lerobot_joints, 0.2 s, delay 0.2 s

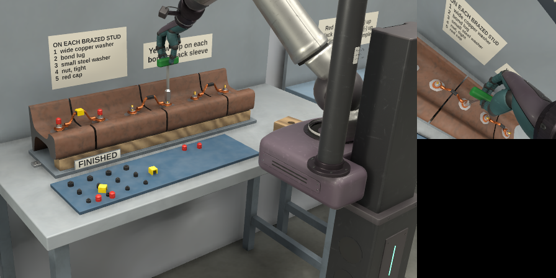R joints -32 42 -44 81 51 36 -34, 683 58 1045, -1 0 -100, 100 8 -1, 14, tips 14 33 124, 22 61 125, 6 62 125, -10 43 56, -22 42 51. Torso joints 707. Base. Camera -711 1003 1539, 71 -57 -41, -61 -79 4
{"j1.pos": -31.6, "j2.pos": 42.2, "j3.pos": -44.2, "j4.pos": 81.4, "j5.pos": 51.3, "j6.pos": 35.9, "j7.pos": -34.3, "grip.pos": 15, "thumb_x.pos": 14.0, "thumb_y.pos": 32.8, "thumb_z.pos": 123.7, "index_x.pos": 22.4, "index_y.pos": 61.4, "index_z.pos": 125.1, "middle_x.pos": 6.1, "middle_y.pos": 62.2, "middle_z.pos": 125.0, "ring_x.pos": -10.1, "ring_y.pos": 43.2, "ring_z.pos": 55.9, "little_x.pos": -21.8, "little_y.pos": 41.9, "little_z.pos": 50.9, "t1.pos": 706.7, "forward.pos": 0.0, "left.pos": 0.0, "turn_left.pos": 0.0}

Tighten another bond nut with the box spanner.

{"j1.pos": -49.9, "j2.pos": 64.9, "j3.pos": -77.3, "j4.pos": 72.2, "j5.pos": 41.0, "j6.pos": 54.7, "j7.pos": 36.2, "grip.pos": 0, "thumb_x.pos": 17.5, "thumb_y.pos": 60.7, "thumb_z.pos": 111.7, "index_x.pos": 21.8, "index_y.pos": 47.8, "index_z.pos": 120.4, "middle_x.pos": 5.2, "middle_y.pos": 48.4, "middle_z.pos": 119.2, "ring_x.pos": -10.2, "ring_y.pos": 43.1, "ring_z.pos": 55.5, "little_x.pos": -21.4, "little_y.pos": 41.7, "little_z.pos": 51.2, "t1.pos": 706.1, "forward.pos": -0.2, "left.pos": -0.1, "turn_left.pos": 0.0}
